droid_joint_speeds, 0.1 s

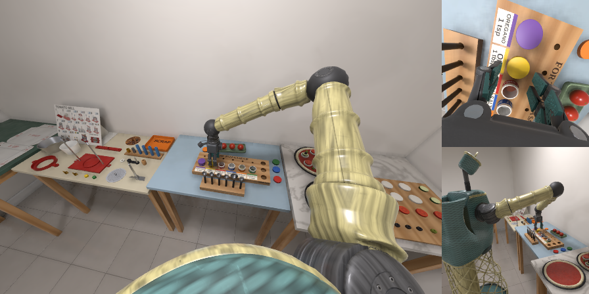R joints 114 43 44 107 -80 -58 -2, 718 -252 89, 0 -1 -100, 82 -57 1, 62. Torso joints 705. Base. Head -24 41. Camera 127 -34 741, 69 -31 -66, -41 -91 0

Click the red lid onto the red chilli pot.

[0.14, 0.42, -0.12, 0.28, -0.20, -0.08, -0.07, 0.45, -0.002, 0.000, 0.000, 0.00, 0.00, 0.00]
